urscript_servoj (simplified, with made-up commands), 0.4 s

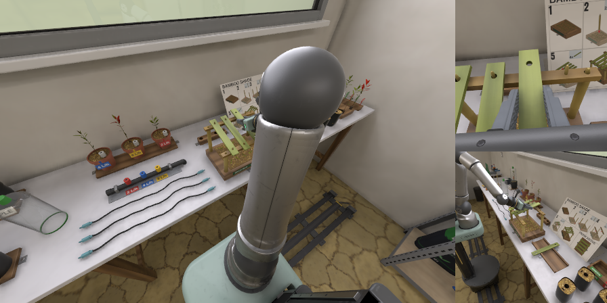R joints 39 10 -10 128 103 44 48, 488 -280 225, 89 -1 -45, -1 -100 0, 31. Torso joints 469. Base. Camera 0 108 661, 58 -36 -73, -53 -85 0
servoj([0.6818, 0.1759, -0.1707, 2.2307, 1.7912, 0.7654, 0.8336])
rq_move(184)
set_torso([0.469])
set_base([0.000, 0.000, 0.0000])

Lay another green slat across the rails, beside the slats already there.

servoj([0.6849, 0.1979, -0.1720, 2.2355, 1.8095, 0.7822, 0.8009])
rq_move(205)
